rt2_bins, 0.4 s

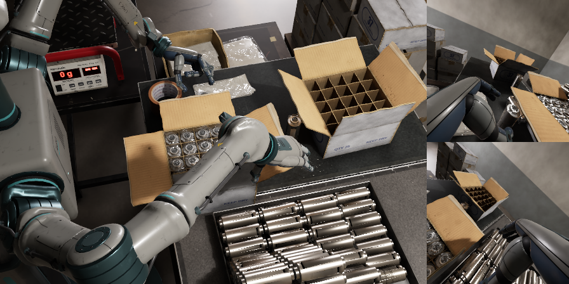R 576 -166 241, 0 0 -100, 98 17 0, 93, tips 15 -10 122, 21 103 119, 4 105 123, -13 105 119, -28 101 98. L 501 249 101, 8 -86 -50, -100 -9 0, 67, tips 15 -7 122, 24 -88 123, 6 -88 123, -9 -31 78, -18 -32 70. Camera 279 -681 1147, 16 56 -81, 96 -28 0

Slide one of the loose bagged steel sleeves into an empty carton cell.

0 128 128 128 128 128 128 0 128 128 128 128 128 128 128 128 128 128 128 128 128 128 128 131 105 116 128 128 128 123 128 122 128 128 135 128 128 135 128 128 128 128 128 128 128
